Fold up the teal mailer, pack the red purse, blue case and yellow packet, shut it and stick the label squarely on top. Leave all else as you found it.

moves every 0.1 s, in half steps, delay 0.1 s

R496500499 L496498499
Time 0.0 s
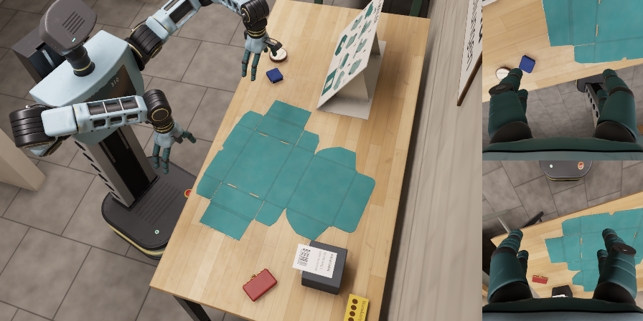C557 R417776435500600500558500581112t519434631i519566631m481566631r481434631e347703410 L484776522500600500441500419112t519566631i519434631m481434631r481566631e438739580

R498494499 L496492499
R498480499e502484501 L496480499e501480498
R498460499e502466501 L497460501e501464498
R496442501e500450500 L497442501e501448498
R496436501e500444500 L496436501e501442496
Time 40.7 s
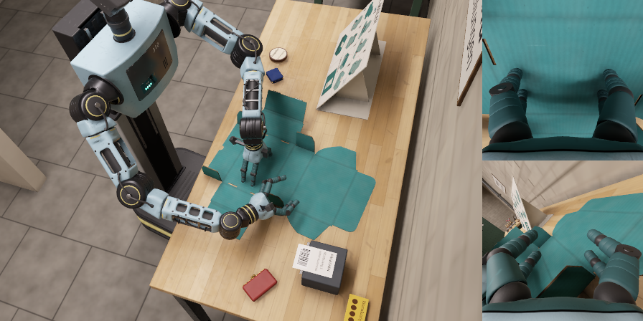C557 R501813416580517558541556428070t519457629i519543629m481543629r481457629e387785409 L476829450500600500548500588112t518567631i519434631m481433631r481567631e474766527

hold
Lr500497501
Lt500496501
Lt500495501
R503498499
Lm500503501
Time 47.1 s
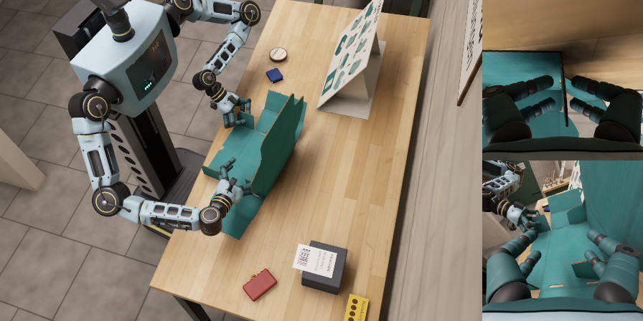C557 R467805433542520589585526454070t519457629i519543629m481544629r481457629e370783401 L468825497560573467548500588019t518517609i519482609m481483609r481517609e473772580

Lt500495500m500505500r500495500
Lt500495500i500505500m500505500r500495500
Lt500495500i500504500m500505500r500495500
Rm500516497 Lt500495500i500504500m500505500r500495500
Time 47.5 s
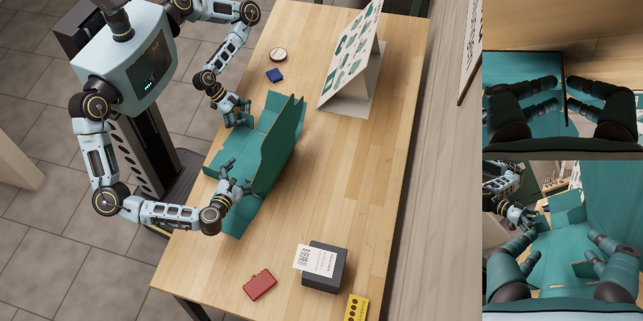C557 R467805433542520589585526454070t519457629i519543629m481544629r481457629e370783401 L468825497560573467548500588007t518511609i519488609m481489609r481511609e473772580

Rm500516498 Lt500495500i500504500m500505500r500495500
Lt500495500i500504500m500505500r500495500
Lt501500500i500504501m500499500r500500501
Lt500498498i500502498m500503497r500497497
Lt500495495i500508494m500509493r500492493
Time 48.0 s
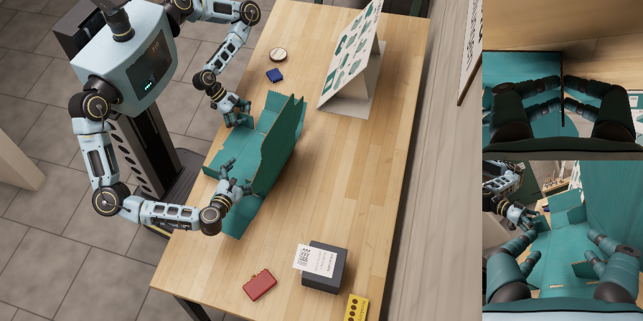C557 R467805433542520589585526454070t519457629i519543629m481544629r481457629e370783401 L468825497560573467548500588000t519507609i519491609m481492609r481508609e473772580

Lt500491492i500512489m500514488r500486488
Rm500516498 Lt500491492i500513488m500514488r500486488
L503498499501500503500t500492493i500512489m500513489
L506496496511500512500t500492494i500512490
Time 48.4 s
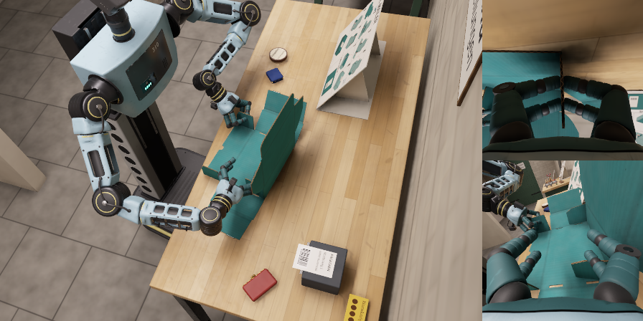C557 R467805433542520589585526454070t519457629i519543629m481543629r481457629e370783401 L468825497560573467548500588000t519505607i519492607m481493608r481506608e473772580

L511490493519500524500
L514488490526502534500
L517486489527502539500
Rm500515497 L517486489525502543500
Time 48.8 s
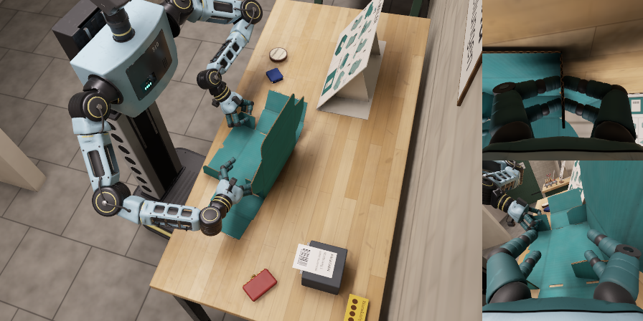C557 R467805433542520589585526454070t519457629i519543629m481544629r481457629e370783401 L470823496548584476549497587000t519506608i519492608m481494608r481506608e475769578

L517486487525500545500
L517488487525500545500
Rm500515498 L520490486525500545500e521476469
Rm500514498 L522492486525500545500
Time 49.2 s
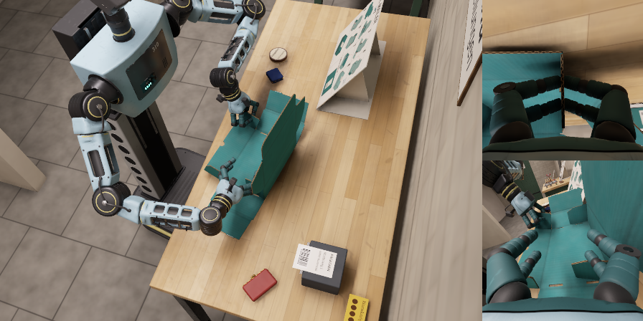C557 R467805433542520588585525454070t519457629i519543629m481544629r481457629e370783401 L472822495527596488550497587000t519506608i519493608m481494607r481506607e478765574

L522492484524498546500
Rm500514499 L522494484524498546500i500512489m500512491r500488491
L520496486523500544500t500494495i500509492m500510493r500491493
L515496488518500534500t500498498i500503497m500503498r500497498
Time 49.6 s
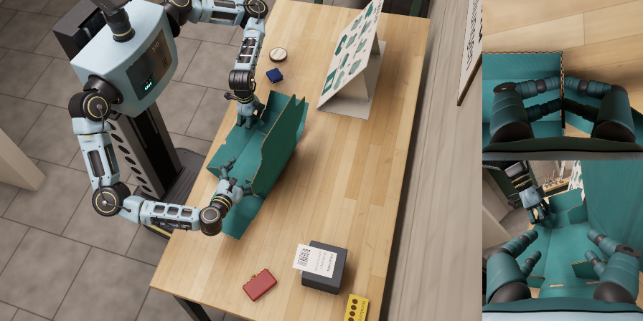C557 R467805433542520588585525454070t519457629i519543629m481544629r481457629e370783401 L475821493503600501550497586000t519506608i519493608m481493607r481506607e481763568

Rm500513499 L509498493t500501500i500499500m500499500r500501500
L504500495502498505500t500503500i500497500m500497500r500503500
L498500499498498495500t500500499i500499500m500500499r500501500
Rm500511499 L495502502489498482500t500501499i500497500m500498500r500502500
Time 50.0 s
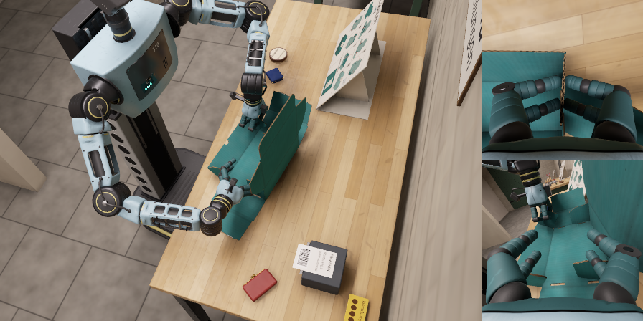C557 R467805432542520588585525454070t519457629i519543629m481546629r481457629e370783401 L475821492497600504550498586003t519510610i519491608m481490608r481508608e481763566

Rm500510499 L492502506483500469500t500505499i500494500m500495500r500506500
Rm500509499 L490502505480500461500t500509498i500492500m500490500r500508500
Rm500508499 L489502507476500458500t500508499m500492501r500508501
L487502506476500458500t500504500i500496501m500495501
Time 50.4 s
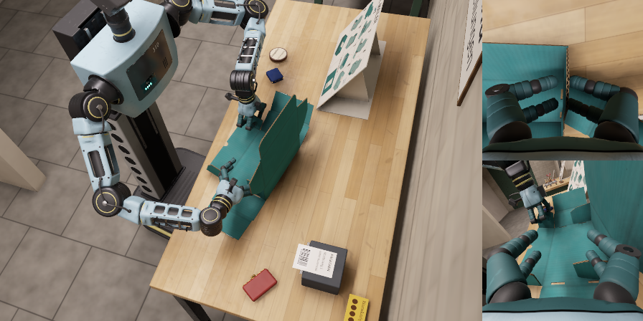C557 R467805432542520588585525454070t519457629i519543629m481546629r481457629e370783401 L474821493518598493550497587018t519518608i519484608m481482608r481516608e480764571

Rm500507499 L488502504476500458500t500500501m500499501
L488502504476502458500r500501501
Rm500506499 L490502503477502456500t500500501i500501500
Rm500506499 L490502505475502455500t500499500i500501500m500501500
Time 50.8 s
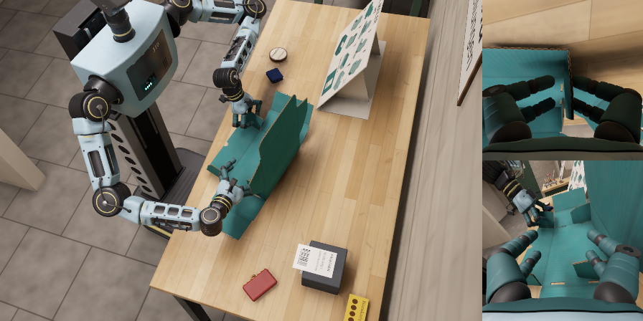C557 R467805432542520588585525454070t519457629i519543629m481545629r481457629e370783401 L473821494537591482550497587019t519518609i519483609m481482609r481518609e478765575

Rm500506499 L492502506475500455500
Rm500506499 L490500503475500457500t500497498i500503498m500504498r500496498
Rm500505499 L493500502475500457500t500498500i500501500m500502500r500497500
Rm500505500 L493500502476502458500t500497499i500504498m500504498r500495498e486522504
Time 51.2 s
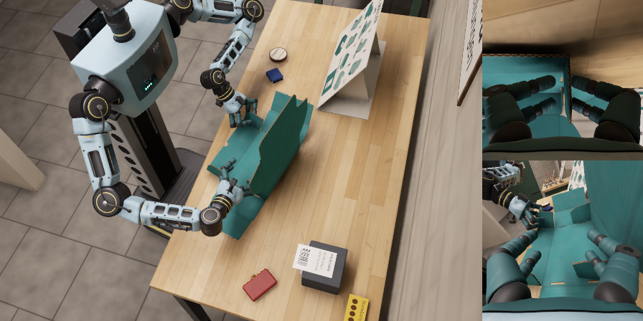C557 R467805432542520588585525454070t519457629i519543629m481545629r481457629e370783401 L473821494558576470549497587015t519516608i519485608m481484608r481516608e475769578

L493500502476502458500t500495497i500508495m500507495r500493495
Rm500505500 L496500501483502469500t500495496i500509494m500508494r500492494
Rm500504500 Lt500501501i500498502m500498502r500502502
Lt500504503
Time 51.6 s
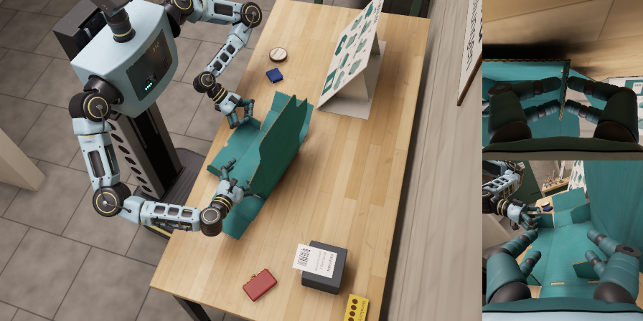C557 R467805432542520588585525454070t519457629i519543629m481544629r481457629e370783401 L472821494570561462549497587005t519512606i519491604m481490605r481509605e473772578

Lt500504504m500494505
Lm500497502
Rm500504500 Lt500500501m500499501
Rm500503500 Lt500499499
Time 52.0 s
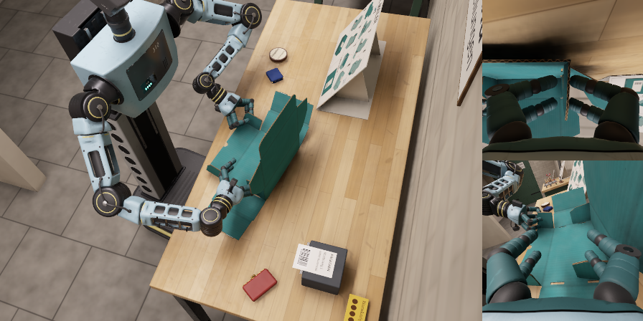C557 R467805432542520588585525454070t519457629i519543629m481544629r481457629e370783401 L472821494570560462549497587014t519516610i519486609m481485609r481515609e473772578

Lt500498499i500501500m500501500r500499500
Rm500503501 L511500499494504492500
L523504500489508482500t500497500i500502500m500502500r500498500
L525504500488510479500t500495500i500505500m500505500r500495500
Rm500503500 L516504501t500495500m500505500
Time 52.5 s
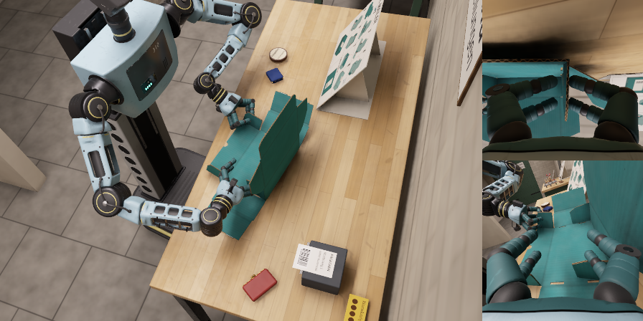C557 R467805432542520588585525454070t519457629i519543629m481544630r481457629e370783401 L474821494573555459551497586010t519513609i519487609m481486609r481513609e473772580

Lt500495500i500505500m500505500r500495500
Lt500495500i500505500m500505500r500495500
Lt500495500i500499500m500505500r500497500
Rm500502500 Lt500498500i500501500m500503500r500499500
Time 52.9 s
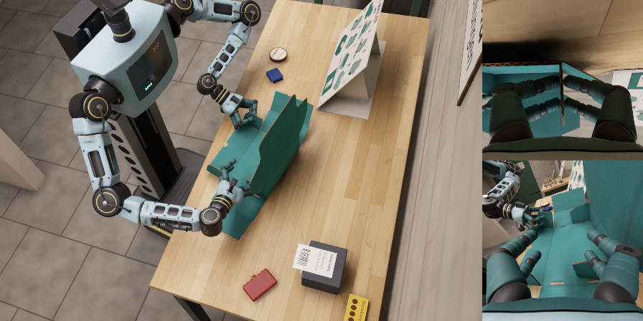C557 R467805432542520588585525454070t519457629i519543629m481544630r481457629e370783401 L476821494574551456553497585000t519507610i519491610m481492609r481508610e473771581

L505498498505500510500t500497496i500507495m500506495r500494495
L511496493514500522500t500493493i500513490m500511490r500488490
L516492491520500532500t500491491i500516487m500513487r500485487
L518490489524500540500t500492493i500514488m500512489r500486488
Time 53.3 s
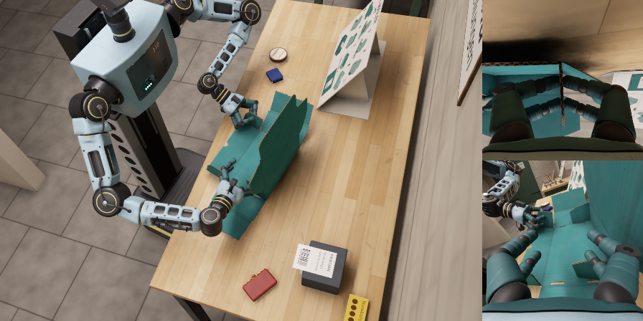C557 R467805432542520588585525454070t519457629i519543629m481544629r481457629e370783401 L477821493571557458553497585000t519506608i519492608m481494608r481507608e474769581

L518490489525500543500r500487489
L519492488525500543500i500513489e527460484
Rm500502500 L519494488525500543500
L519496488525500543500
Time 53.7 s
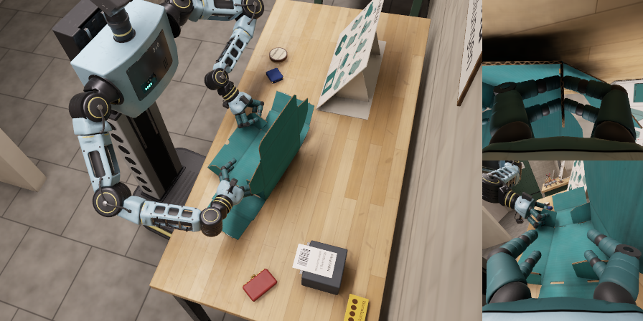C557 R467805432542520588585525454070t519457629i519543629m481543629r481457629e370783401 L480821492553579469554497584000t519506608i519493608m481494607r481507608e478763579

L517496487525500543500
L518498485525500543500
L518500485525500543500
L520502486525500545500
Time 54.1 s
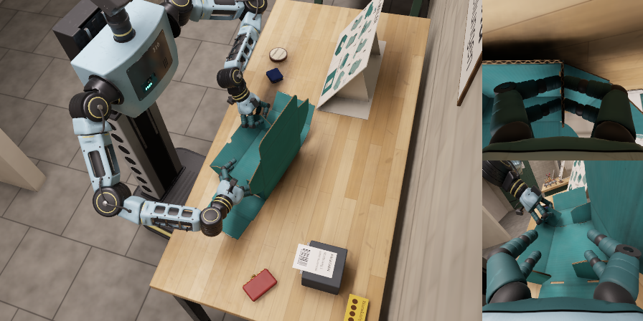C557 R467805432542520588585525454070t519457629i519543629m481543629r481457629e370783401 L482821490536591479555497584000t519506608i519493608m481494607r481506607e481760575

L518504485525500545500
L518506485527500545500
Rm500501500 L518506485527500543500m500512491r500488491
L517508487527500543500
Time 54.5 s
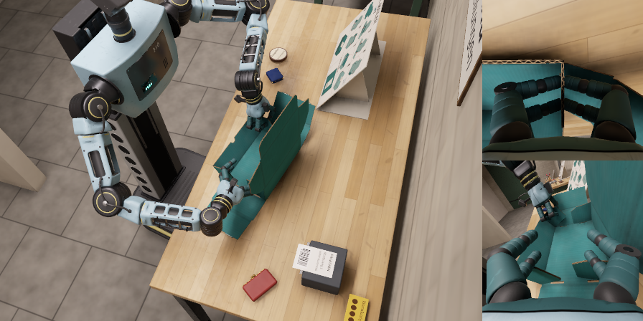C557 R467805432542520588585525454070t519457629i519543629m481544629r481457629e370783401 L485822489513599493555499583000t519506608i519493608m481494607r481506607e483759567

L517510487525500543500
L515512488525500543500
L515514488525498543500
L515516488528498541500
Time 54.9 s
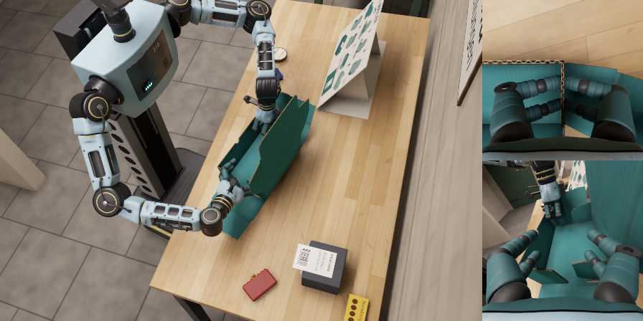C557 R467805432542520588585525454070t519457629i519543629m481543629r481457629e370783401 L488824487487599508556500583000t519506608i519493608m481494607r481506607e483760557

R497512501498502495500 L511514491522500533500
R497518501489504482500
R499524504483508469500 L501504498
R499526504481510464500
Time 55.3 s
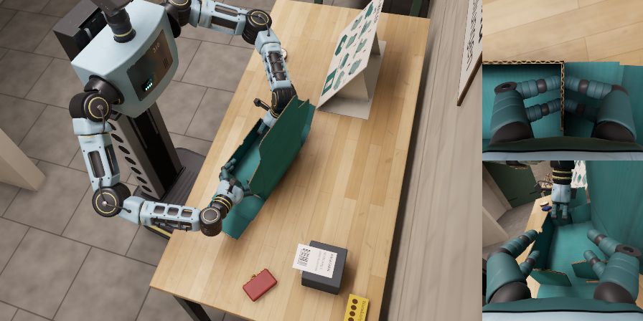C557 R467806432545521587586518452070t519457629i519543629m481541629r481457629e368784401 L489825486473595517556501583000t519506608i519493608m481494607r481506607e483761549

R501524503485508471500
R500518500491504484500m500505500
R501514498496502494500
R501512498m500507499 L500502500502498501500
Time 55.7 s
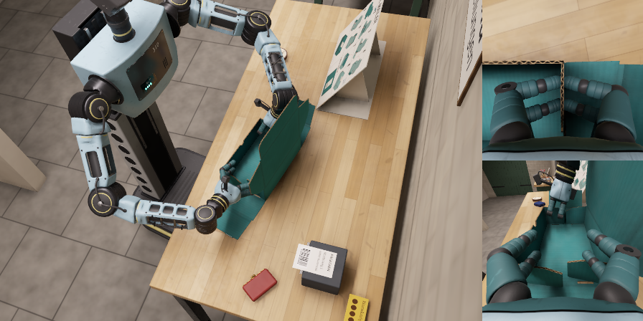C557 R467808433551521584585500448070t519457629i519543629m481540629r481457629e365786403 L489825486473595517556501583000t519506608i519493608m481494607r481506607e483761549

hold
Rm500508499
Rm500508500 Lt500493494i500511490m500510493r500490493
Rm500508500 Lt500497497i500505496m500504497r500496497
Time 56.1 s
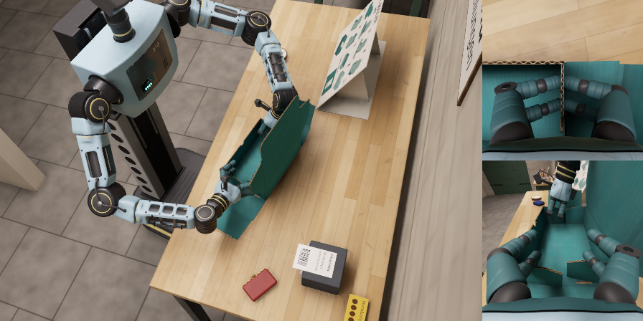C557 R467808433551521583585500448070t519457629i519543629m481541629r481457629e365786402 L489825486473595517555501583000t519506608i519493608m481493607r481506608e483761549

Rm500508500 L501496498t500501500i500499500m500499500r500501500
Rm500508500 L504474495499500497500t500503500i500497500m500497500r500503500
Rm500509500 L511448493494500492500t500500499i500499500m500500499r500501500e510474508
L519422494487500487500t500502499i500498499m500498499r500502499e514460526
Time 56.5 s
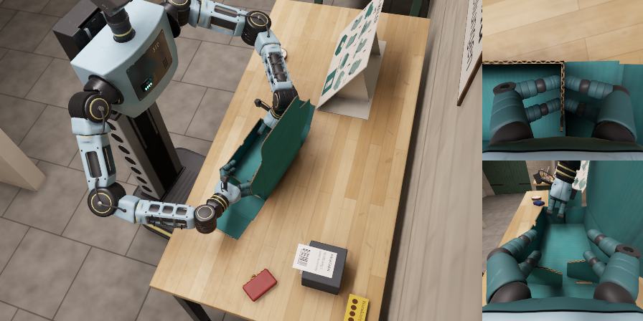C557 R467808433551521583585499448070t519457629i519543629m481542629r481457629e365786402 L489822485474595517555500583002t519509608i519491609m481491608r481509608e483760549

L525406500481498487500t500503500i500497500m500497500r500503500
L530406512470494488500t500517501i500485501m500483501r500515501
L532414524463492489500t500509502i500493501m500492502r500507502
L534424535456492491500t500512501i500488501m500488501r500512501
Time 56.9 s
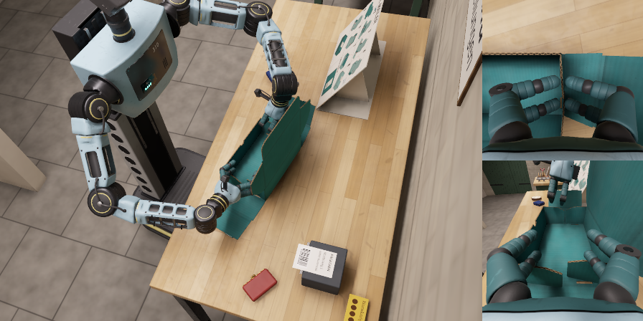C557 R467808433551521583585499448070t519457629i519543629m481543629r481457629e365786402 L493809486481598505554506584018t519518609i519484609m481484609r481516609e485753559

L535432540454492493500t500502500i500496500m500497500r500504500
L542446549454492499500t500507502i500491502m500492502r500509502
L550462558455494508500t500502500i500497500m500497500r500503500
L561482568456496517500t500505503i500494503m500494503r500506503
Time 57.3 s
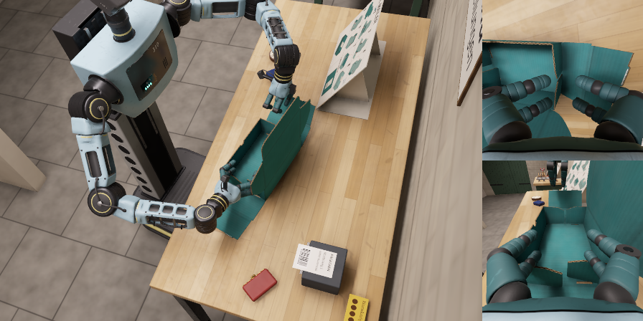C557 R467808433551521583585499448070t519457629i519543629m481543629r481457629e365786402 L500798493483596476550529581035t519526611i519475611m481475610r481525610e482752577

L569496577456498523500i500497502m500497502
L574504581455500525500t500506505i500494505m500494505r500507505
L574506581458500524500m500495504r500505504
L555506561468500519500
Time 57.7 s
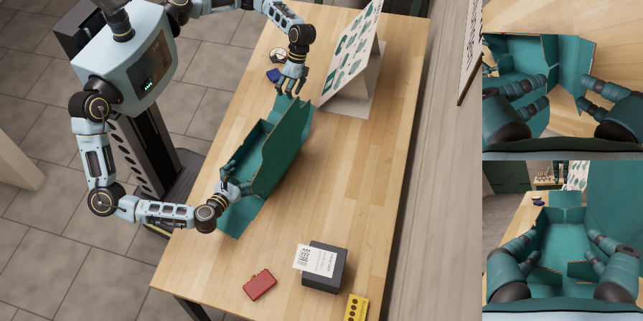C557 R467808433551521583585499448070t519457629i519543629m481543629r481457629e365786402 L510797504473586457545551573043t519530614i519471614m481471613r481529614e477753588

L532504536482498511500i500498501
hold
hold
Rm500507499
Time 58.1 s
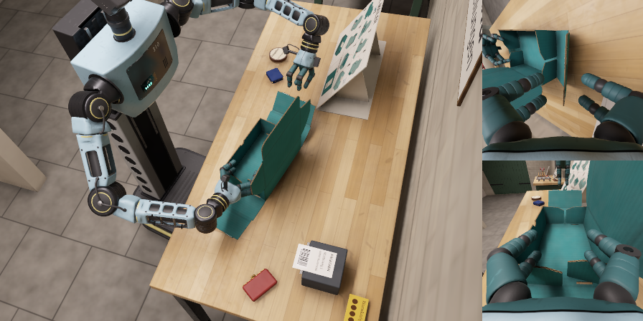C557 R467808433551521583585499448070t519457629i519543629m481543629r481457629e365786402 L516797510468578447541562567047t519532616i519468615m481468615r481532615e476754589

hold
L501502498
L506520502497502501500e504500495
L514544507494504504500
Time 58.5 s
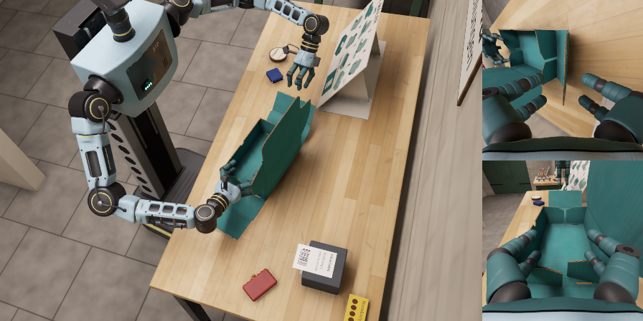C557 R467808433551521583585499448070t519457629i519543629m481544629r481457629e365786402 L516798510468578447541562567047t519532616i519468615m481468615r481532615e476754589

L521566512492504506500
Rm500506500 L525576513492504506500
L518582508492502504500
L507586498
